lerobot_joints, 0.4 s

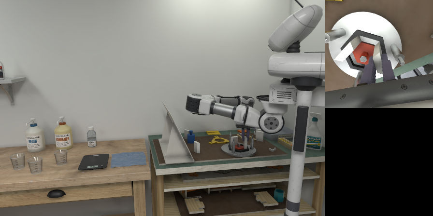R joints -11 99 89 139 -97 -84 -59, 406 -271 912, 0 0 -100, -93 -38 0, 14. Torso joints 630. Base. Camera 89 1214 1416, 50 -84 -21, -86 -51 -3
{"j1.pos": -11.4, "j2.pos": 99.1, "j3.pos": 88.5, "j4.pos": 138.9, "j5.pos": -97.2, "j6.pos": -84.1, "j7.pos": -59.5, "grip.pos": 12, "t1.pos": 630.2, "forward.pos": 0.0, "left.pos": 0.0, "turn_left.pos": 0.0}

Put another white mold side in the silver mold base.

{"j1.pos": -11.3, "j2.pos": 98.8, "j3.pos": 89.1, "j4.pos": 138.9, "j5.pos": -96.5, "j6.pos": -84.0, "j7.pos": -59.6, "grip.pos": 10, "t1.pos": 630.2, "forward.pos": 0.1, "left.pos": 0.1, "turn_left.pos": 0.0}
